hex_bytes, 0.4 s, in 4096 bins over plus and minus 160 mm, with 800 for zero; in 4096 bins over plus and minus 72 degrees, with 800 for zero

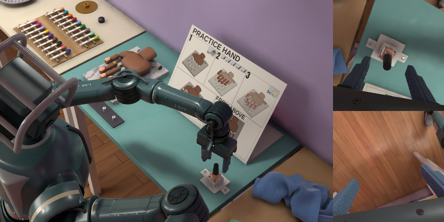R -110 1095 304, 0 100 0, -41 0 91, 110. L 114 1165 915, 0 100 0, -79 0 62, 63. Base. Camera 2045, -2 72 70, 100 3 0

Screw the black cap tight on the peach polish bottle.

800800800800800800000A5A9395A98047FD8042D7800800800
